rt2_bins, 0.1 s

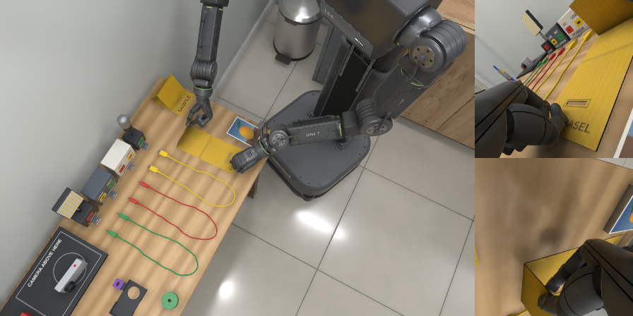R 537 -201 40, 93 10 -36, -32 70 -64, 0, tips 13 27 104, 15 38 104, 5 36 60, -8 33 53, -18 33 48. L 502 1 -7, 34 -8 -94, -92 19 -34, 0, tips 29 -55 84, 17 -35 53, 4 -34 54, -8 -31 50, -19 -31 46. Base. Camera 781 357 1345, -21 -26 -94, -78 63 0

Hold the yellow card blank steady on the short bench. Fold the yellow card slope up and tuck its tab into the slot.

0 128 129 128 127 127 129 255 128 129 128 128 127 128 128 128 128 128 128 128 128 128 127 128 128 128 128 128 128 255 128 128 128 128 128 128 128 128 128 128 128 128 128 128 128 128 128 128
